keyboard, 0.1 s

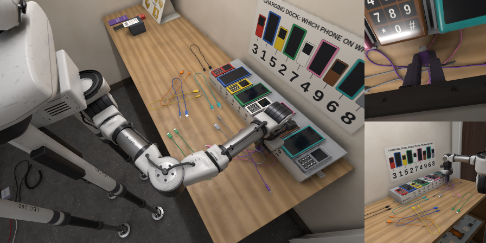R 219 696 318, 0 100 0, 45 0 -89, 15. Base. Camera 737, -11 82 56, 99 13 0

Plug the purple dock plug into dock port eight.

> f1 x15
